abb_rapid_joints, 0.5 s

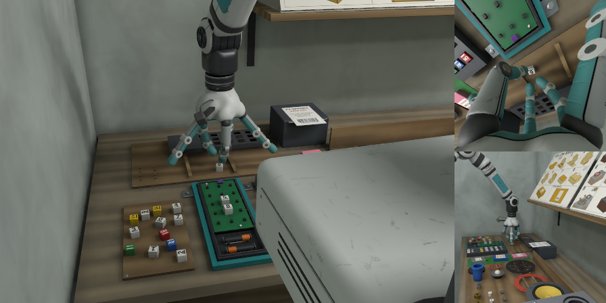R joints -12 53 86 0 40 11, 648 131 873, 0 0 -100, 100 1 0, 23, tips 0 -20 147, 111 -36 131, 11 15 147, -12 16 147, -110 -35 132. Torso joints 762. Base. Camera -133 320 1289, 86 -23 -46, -25 -97 0
MoveAbsJ [-12.3,53.5,85.9,0.4,40.3,11.3], vmax, fine, tool0;
g_MoveTo 23.3;
Set_thumb [0.0,-19.8,146.9];
Set_index [110.6,-36.1,131.0];
Set_middle [11.2,15.5,147.0];
Set_ring [-11.9,16.2,146.5];
Set_little [-109.5,-35.5,132.3];
Set_torso [761.9];
Set_base [0.0,0.0,0.0];

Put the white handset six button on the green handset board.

MoveAbsJ [-12.3,54.4,85.7,0.3,39.8,14.1], vmax, fine, tool0;
g_MoveTo 23.7;
Set_thumb [0.0,-20.0,146.9];
Set_index [112.6,-36.6,129.0];
Set_middle [11.4,15.5,147.0];
Set_ring [-11.9,16.3,146.5];
Set_little [-113.1,-36.7,128.8];
Set_base [-0.1,-0.1,0.0];
